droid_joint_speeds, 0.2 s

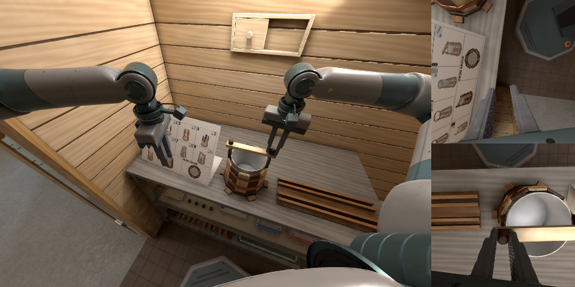R joints 104 65 -94 131 -80 93 -71, 442 -321 1104, 0 0 -100, 68 73 0, 19. L joints 102 27 -90 120 102 -89 -14, 479 66 1121, 0 0 -100, -96 28 0, 26. Torso joints 780. Base. Camera 135 -21 1507, 69 -17 -71, -24 -97 0

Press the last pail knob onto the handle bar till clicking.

[-0.07, 0.01, -0.02, 0.01, -0.07, -0.04, 0.00, 1.00, 0.00, -0.01, 0.00, -0.01, 0.00, 0.00, -0.01, 0.80, -0.001, 0.000, 0.000, 0.00]
